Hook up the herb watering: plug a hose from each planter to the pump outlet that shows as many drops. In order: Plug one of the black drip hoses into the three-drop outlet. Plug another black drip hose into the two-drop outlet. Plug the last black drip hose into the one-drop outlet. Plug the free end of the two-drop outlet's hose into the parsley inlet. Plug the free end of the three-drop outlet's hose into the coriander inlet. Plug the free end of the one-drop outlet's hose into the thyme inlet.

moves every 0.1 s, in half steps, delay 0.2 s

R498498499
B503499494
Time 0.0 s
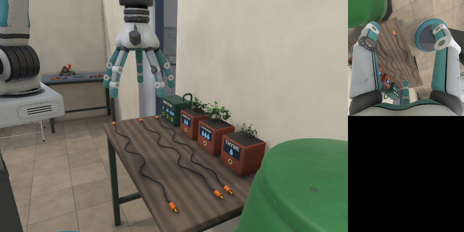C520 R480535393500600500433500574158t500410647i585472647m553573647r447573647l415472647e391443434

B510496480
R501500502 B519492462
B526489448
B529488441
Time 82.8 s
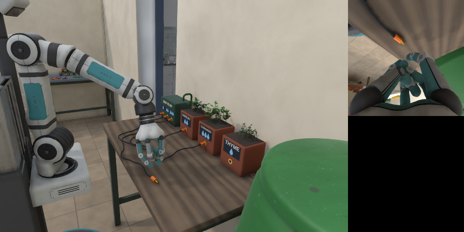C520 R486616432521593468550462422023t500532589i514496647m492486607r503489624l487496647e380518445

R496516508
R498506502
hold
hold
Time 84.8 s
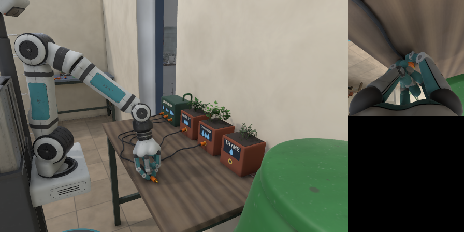C520 R482634438517596479560473425023t500532589i510496646m492486607r503489623l490497646e387517445

hold
hold
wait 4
R508476498
R520452499
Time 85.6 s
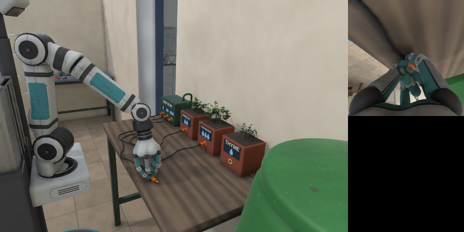C520 R482634438517596479560473425023t500532589i510497647m492486607r503489623l490498647e387517445

R550442497
R578450496500498500500
R584468496500486500500
R574484498500474500500
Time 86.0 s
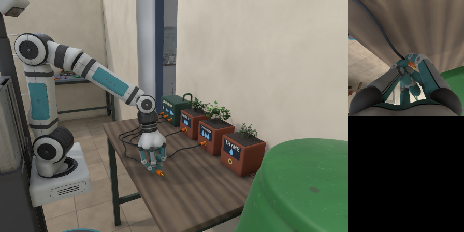C520 R490624438517596479560473425023t500532590i510496647m492486607r503489623l490497647e388517445

R562492498500466500500i491502495l509501495
R554496497500462498500
R550498495500460498500
R550498497500462498500
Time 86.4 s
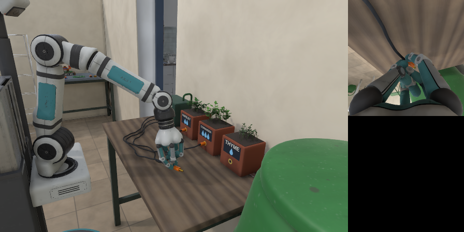C520 R507621437521597484577474441023t500532589i510496647m492486607r503489623l490497647e402518446

R548498497500462500500
R546498497502462500500
R546500497502462500500
R546502497500462498500
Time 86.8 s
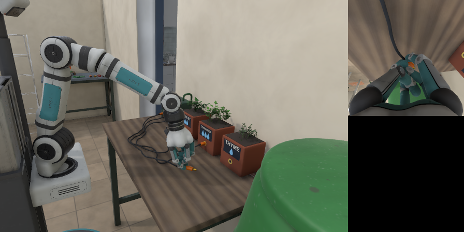C520 R518621437524597491590474465023t500532590i510497647m492486607r503489623l490497647e409520445

R544502497500462498500
R544502497500462500500
R546502497500460500500
R546504497500460500500
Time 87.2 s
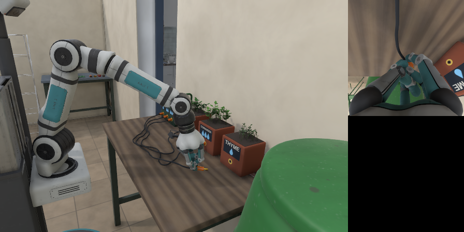C520 R528622437526597498596474492023t500532589i510497647m492486607r503489623l490497647e418523444

R546506499500462498500
R546506503502462498500
R548506509500462500500
R548508517500462500500
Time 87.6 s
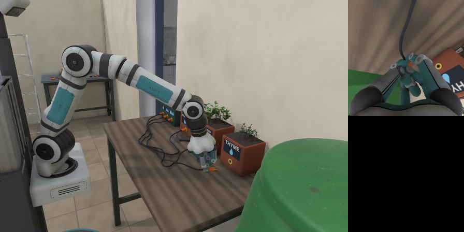C520 R539623438525597506594474520023t500532590i511498647m492486607r503489623l491497647e428527442

R543510531500464498500
R537508541500466498500
R527504547500480500500
R517502540
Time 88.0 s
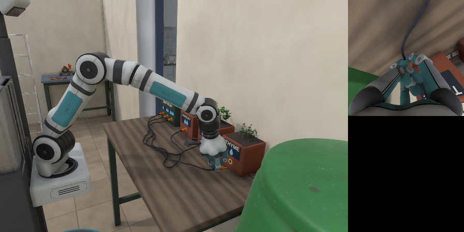C520 R547625443523597512587474542023t500532589i511498647m492486607r503489623l491496647e436531442

R507500524
R502498508
hold
hold
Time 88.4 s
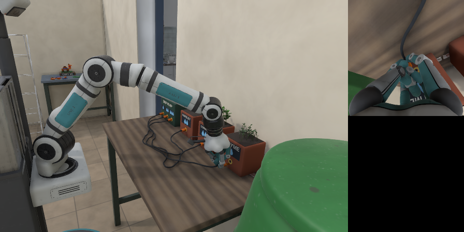C520 R551626450522597513585475547023t500532589i511498647m492486607r503489623l491496647e440534444

R500496498502486498500
R502496498502472496500
R502496496500468496500
R502496498500472496500
R508496504502482498500
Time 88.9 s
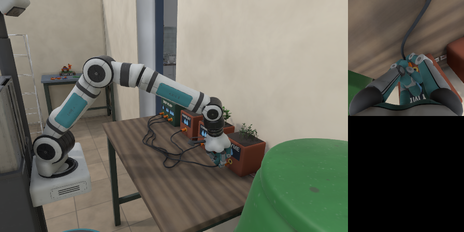C520 R551626450521596516577473557023t500532589i511498647m492486607r503489623l491496647e441535443

R514496506
R514498508500500500500
R512496508500504500500
R514494506502516496500
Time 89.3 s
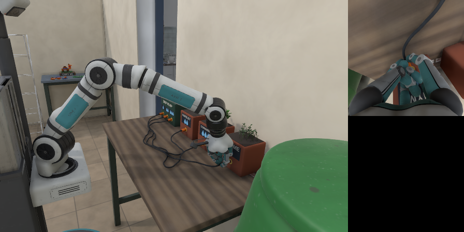C520 R554625451520596519570472565023t500532589i511499647m492486607r503489623l491496647e443537443

R516494506504530492500
R514494508506528490500
R514494506506520488500i489506494
R514494504508516486500i489509493l505512496
